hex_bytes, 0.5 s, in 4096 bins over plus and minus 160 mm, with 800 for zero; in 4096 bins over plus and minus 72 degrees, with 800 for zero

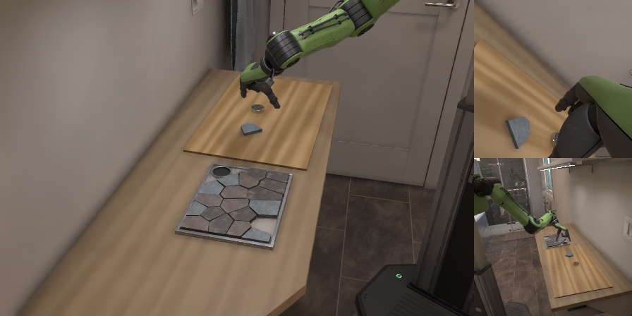R 65 597 1264, 22 92 33, -81 -2 59, 65, tips 15 -8 124, 15 101 125, 7 43 74, -10 40 66. Base. Camera 732, 0 53 85, 100 -1 0

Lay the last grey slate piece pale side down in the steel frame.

8398F39AB7C1A179E489F8028A080280174E8048008007F3800800800800800800
